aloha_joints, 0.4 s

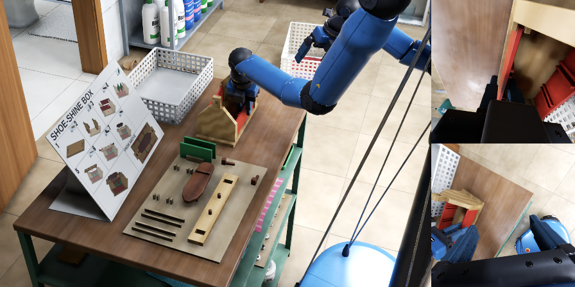R joints -5 -18 134 0 -91 -136, 397 -186 201, 42 4 -91, -56 -78 -29, 94. L joints -18 17 74 13 -82 121, 527 16 68, 6 -25 -97, 97 23 0, 22. Torso joints 831. Base. Camera -273 1386 1152, 44 -66 -61, -83 -56 1
[-0.319, 0.288, 1.289, 0.225, -1.437, 2.109, 0.23, -0.091, -0.315, 2.335, 0.004, -1.585, -2.376, 1.00, 0.831, 0.000, 0.000, 0.000]

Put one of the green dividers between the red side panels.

[-0.302, 0.247, 1.514, 0.204, -1.611, 2.031, 0.27, -0.093, -0.316, 2.336, 0.003, -1.585, -2.375, 1.00, 0.831, 0.000, 0.000, 0.000]
